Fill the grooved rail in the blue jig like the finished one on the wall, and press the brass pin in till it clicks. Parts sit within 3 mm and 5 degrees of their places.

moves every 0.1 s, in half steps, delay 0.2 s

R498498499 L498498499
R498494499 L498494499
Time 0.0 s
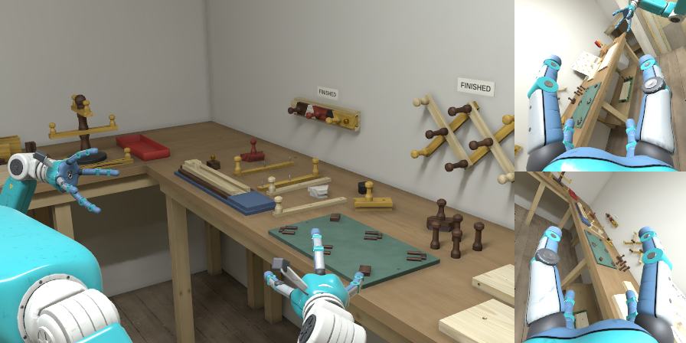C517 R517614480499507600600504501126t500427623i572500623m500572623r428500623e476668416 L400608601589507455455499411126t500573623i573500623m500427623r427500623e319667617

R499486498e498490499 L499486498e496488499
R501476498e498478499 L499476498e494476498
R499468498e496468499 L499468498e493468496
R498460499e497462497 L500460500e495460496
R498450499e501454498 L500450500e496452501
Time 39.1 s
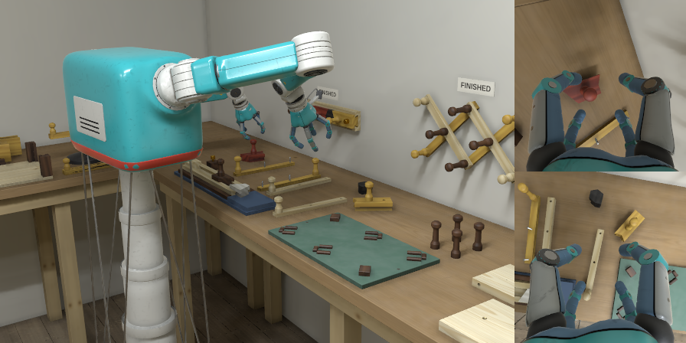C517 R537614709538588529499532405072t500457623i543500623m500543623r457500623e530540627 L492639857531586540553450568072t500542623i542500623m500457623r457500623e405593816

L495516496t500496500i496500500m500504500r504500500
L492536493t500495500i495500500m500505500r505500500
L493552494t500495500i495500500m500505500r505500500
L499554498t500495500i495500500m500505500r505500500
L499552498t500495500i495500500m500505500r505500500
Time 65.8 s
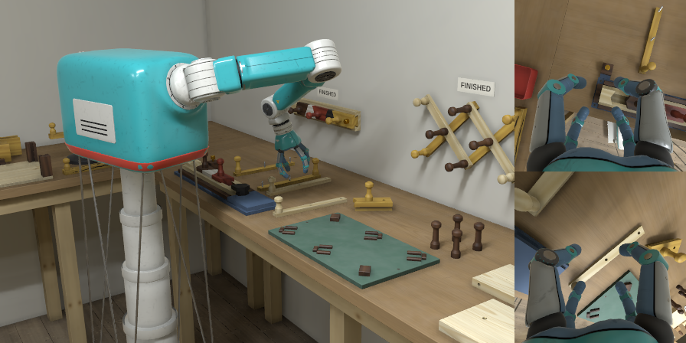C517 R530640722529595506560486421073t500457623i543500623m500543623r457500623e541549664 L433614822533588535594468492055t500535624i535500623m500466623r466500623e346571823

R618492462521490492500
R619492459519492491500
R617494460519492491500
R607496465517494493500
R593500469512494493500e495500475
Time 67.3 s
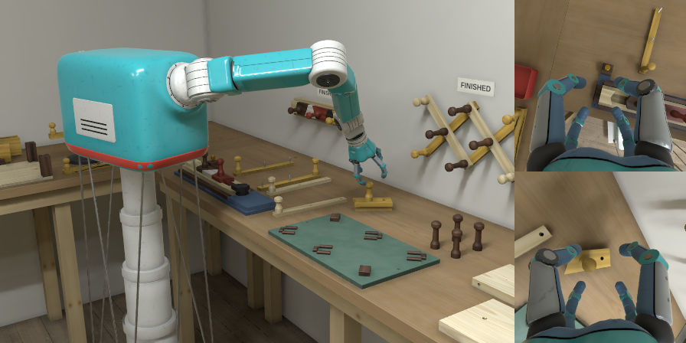C517 R579640708537587534569499427073t500457623i543500623m500543623r457500623e540548637 L433614821533588535594468492055t500535624i535500623m500466623r466500623e346571823

R498498499
hold
hold
R491500502t500504500i496500500m500496500r504500500
R485504502t500505500i495500500m500495500r505500500
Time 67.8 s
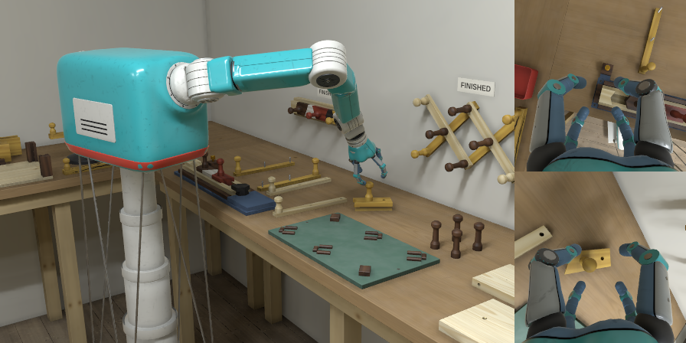C517 R579640708537587534569499427073t500457623i543500623m500543623r457500623e540548637 L433614821533588535594468492055t500535624i535500623m500466623r466500623e346571823

R487516500t500505500i495500500m500495500r505500500
R494528500t500505500i495500500m500495500r505500500
R498542499t500505500i495500500m500495500r505500500
R501548498t500505500i495500500m500495500r505500500
R499546498t500505500i495500500m500496500r505500500
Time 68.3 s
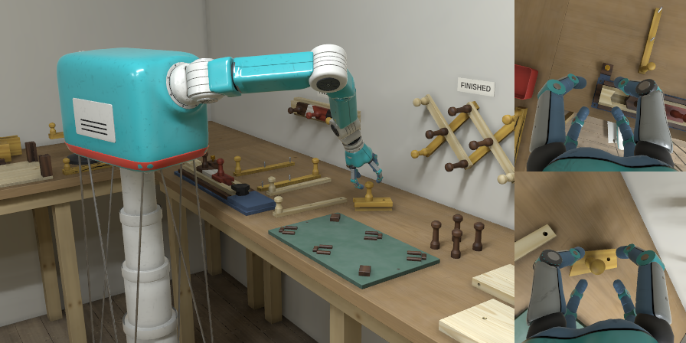C517 R577647709537587534569500427059t500464623i537500623m500537623r464500623e541552638 L433614821533588535594468492055t500535624i535500623m500466623r466500623e346571823

R498536499t500505500i495500500m500496500r506500500
R498518499t500504500i495500500m500496500r505500500
Rt500504500i495500500m500496500r506500500
Rt500504500i495500500m500496500r506500500
Rt500504500i495500500m500496500r506500500
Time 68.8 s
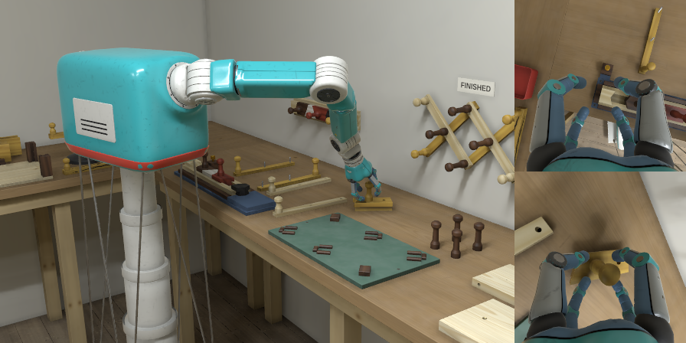C517 R577655709536587534569500427046t500471623i529500623m500531623r471500623e541558640 L433614821533588535594468492055t500535624i535500623m500466623r466500623e346571823

R500498500t500504500i495500500m500496500r506500500
Rt500504500i495500500m500496500r506500500
Rt500504501i495500500m500496501r506500500
Rt500504501i495500500m500496501r506500500
Rt500505500i494500500m500495500r506500500
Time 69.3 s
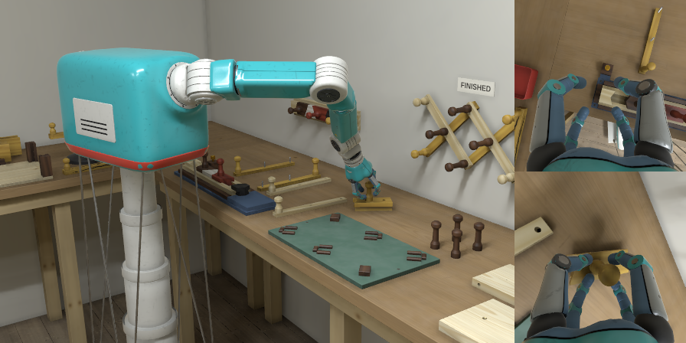C517 R577655709536587534569500427034t500478623i522500623m500525623r480500624e541558641 L433614821533588535594468492055t500535624i535500623m500466623r466500623e346571823

Rt500506500i494500500m500494500r506500500
Rt500506499i499500499m500494499r501500499
Rt500506500i499500499m500494500
Rt500505500m500494500
Rt500505500m500495500
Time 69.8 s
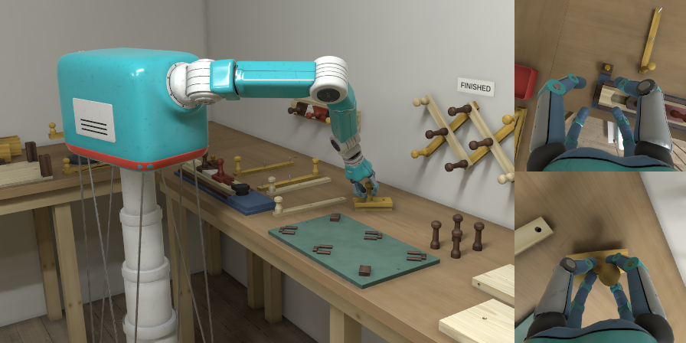C517 R577655709536587534569500427019t500486623i519500624m500518623r483500624e541558641 L433614821533588535594468492055t500535624i535500623m500466623r466500623e346571823

Rt500505500m500494500
Rt500501499i497500499m500497499r502500499
R499492498t500507496i489500495m500489494r510500496
R499472498t500512492i480500490m500481488r518500491
R493450496t500516490i479500488m500477485r520500488e497464489
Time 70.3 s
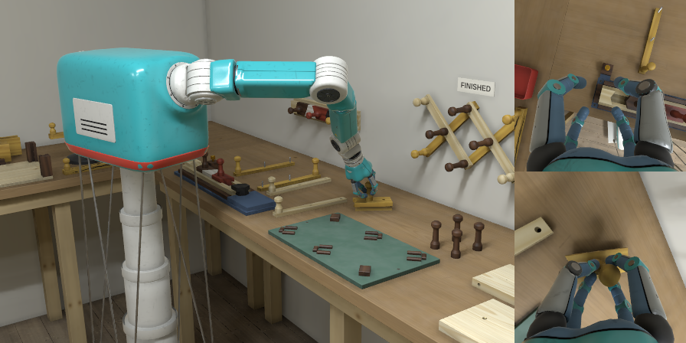C517 R577655709536587534569500427011t500489623i517500623m500514624r486500622e541558640 L433614821533588535594468492055t500535624i535500623m500466623r466500623e346571823

R465440479i484500491r516500490
R433438465500502500500
R409442470499508502500i485500492r515500491
R394444491497516503500
R391448522496526505500
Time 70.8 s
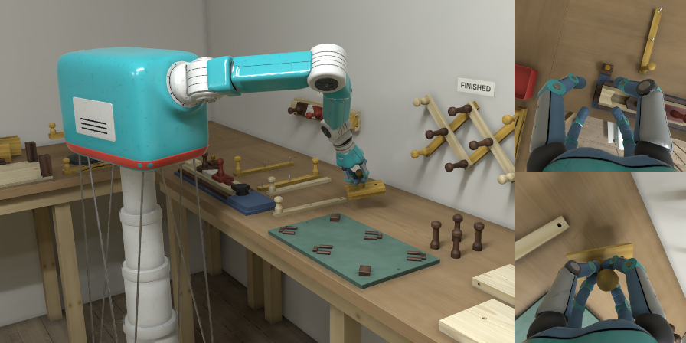C517 R564641703537587533567500425009t500491622i513500621m500513623r489500621e538548629 L433614821533588535594468492055t500535624i535500623m500466623r466500623e346571823

R393450543496536505500e514494552
R393452556496542507500e520496587
R397452559495544509500e517496610
R393460558497546510500e509500624
R389476550497548510500
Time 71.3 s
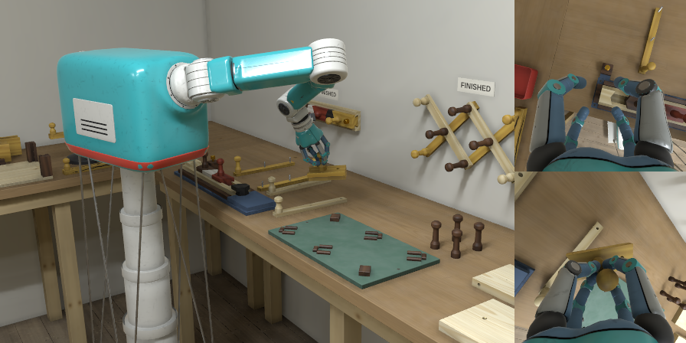C517 R536627714540590517539500408009t500491622i513500621m500513623r489500621e541546645 L433614821533588535594468492055t500535624i535500623m500466623r466500623e346571823

R385498534497548510500i486500493m500477485
R387522516500548508500
R395550494500544508500
R406570480500540508500
R420572482500534506500
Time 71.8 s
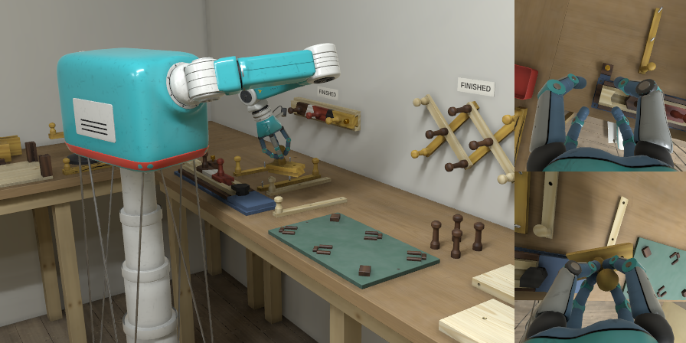C517 R506630720536593498496499400009t500491622i513500621m500513623r489500621e539555676 L433614822533588535594468492055t500535624i535500623m500466623r466500623e346571823

R429564493501526504500
R448544505501516502500e475546541
R469524512501508502500e481524528
R484512510
R493504504
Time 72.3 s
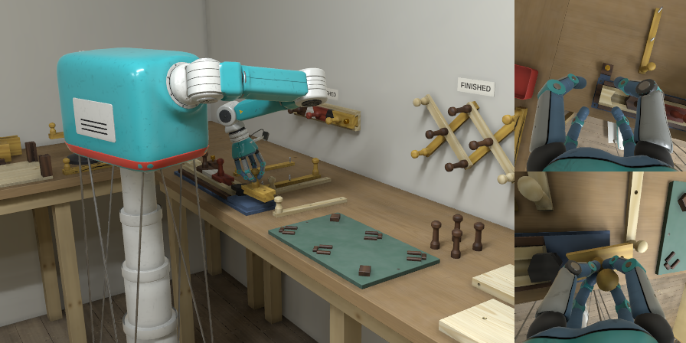C517 R490645719531595491476499403009t500491622i513500621m500513623r489500621e533570688 L433614822533588535594468492055t500535624i535500623m500466623r466500623e346571823

Ri487501493m499476484
hold
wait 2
R499502504499504502500
R500506506498508506500
R498506506497510510500
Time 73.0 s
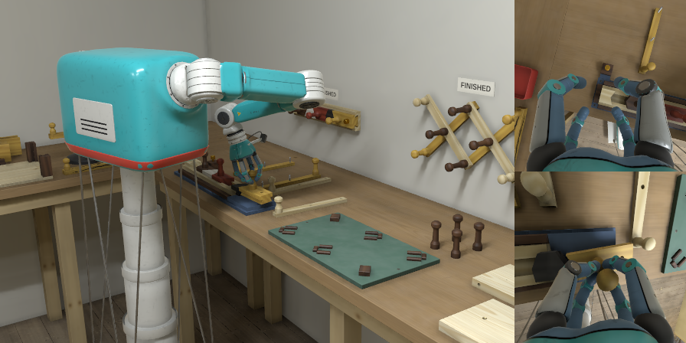C517 R489646720530595491475499403009t500491622i513500621m500513623r489500621e532572689 L433614821533588535594468492055t500535624i535500623m500466623r466500623e346571823

R498506508497510510500
R495504511i487501494m499476484r515501491
R489502516i487501494m499476484r515501491
R486500519i487501494m499476484r515501491
R485500521i488501494m499476484r515501491
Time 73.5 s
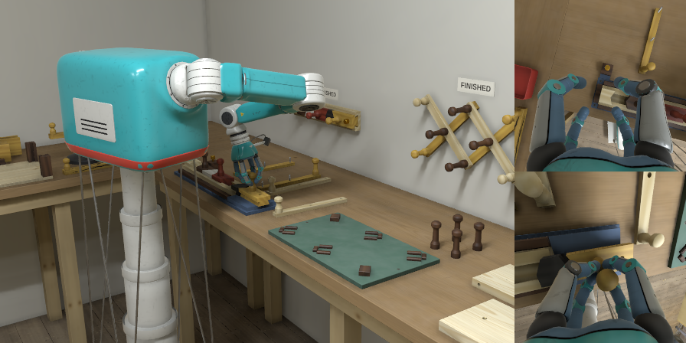C517 R488649722524596487469495405009t500491622i513500621m500513623r490500620e531574689 L434614821533588535594468492055t500535624i535500623m500466623r466500623e346571823

R485498521i487501494m499476484r514501492
R482498524i487501494m499476484r514501492
R478498533i487501493m499476483r514501491
R473498542i487501493m498476483r514501491
R468498551500502500500i487501493m498476484r514501492
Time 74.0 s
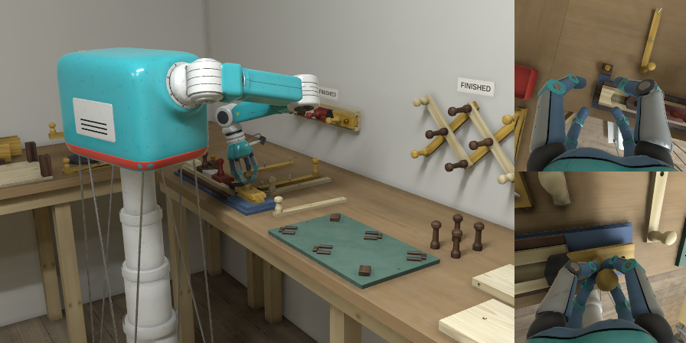C517 R484649729524596487469495405009t500491622i513500622m500513623r490500620e527575696 L433614821533588535594468492055t500535624i535500623m500466623r466500623e346571823

R464498558498502499500i487501493m498476484r514501492
R461500559496500499500i488501494m498476484r514501492
R462500556497500497500i488501494m498476484r514501492
R466498550i487501493m498476484r514501492
R470498543500500500500i487501493m498476484r514501492
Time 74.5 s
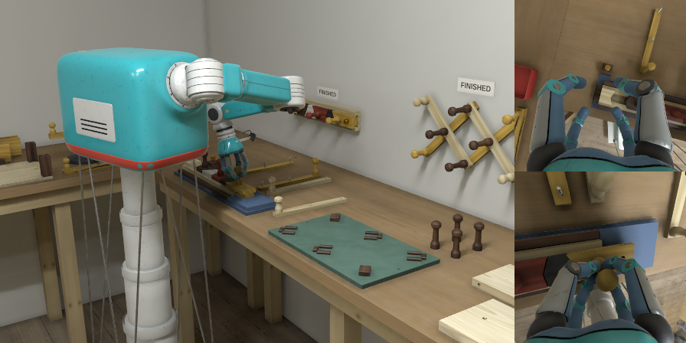C517 R475649743525596485468493406009t500491622i513500622m500514623r490500620e515577708 L433614821533588535594468492055t500535624i535500623m500466623r466500623e346571823

R478498531i487501493m498476484r514501492
R484498518i487501493m498476484r514501492
R491498510i487501493m498476484r514501492
R492498506i487501493m498475483r513501492
Ri487502493m498475483r513501492
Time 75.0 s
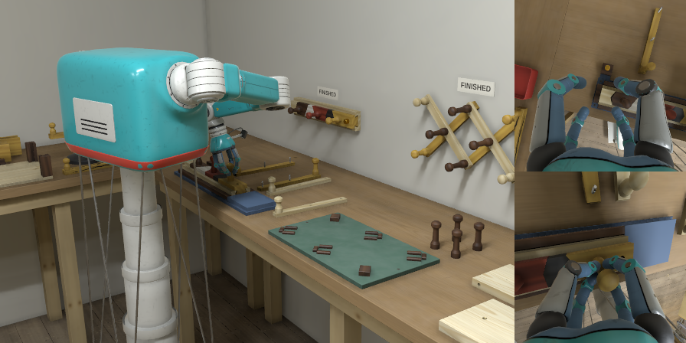C517 R470649752526595484468493406009t500491622i514500622m500514623r490500620e508577714 L434614821533588535594468492055t500535624i535500623m500466623r466500623e346571823

Ri487502493m498475483r513501492
Ri487502493m498475483r513502492
Ri487502493m498475483r513502492
Rt500511493i490501494m499481488r510501494 L500500500499502502500t500495500i497500501m500504501r504500500
R496498501t500504498i496500498m500493497r503500498 L508514507500512508500t500494500i496500501r505500500
R496498499t500499500i501500500m500501500r499500500 L519530512499522516500i495500500m500505500r505500500
R499496498t500498500i502500500m500502500r497500500 L528542517497536524500t500497499m500504499r503500499
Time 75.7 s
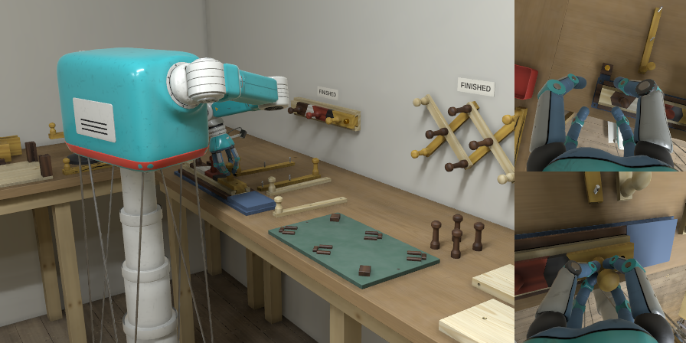C517 R470649753526595484468493406009t500491622i514500622m500514623r490500620e508577714 L434615821532588534595469490051t500532624i534500623m500467623r467500623e347572823

Rt500497500i502500500m500502500r496500501 L534546521495548532500t500499500i497500500m500502500r502500500
Rt500496500i503500500m500503500r495500501 L535548521494554534500
R501492498t500486501i513500500m500511500r486500502 L536550519492560533500i499500500
R499472498t500478501i521500500m500518500r478500502 L534550519489562530500
R501446498i515500501m500515500r482500502 L534550521488560528500
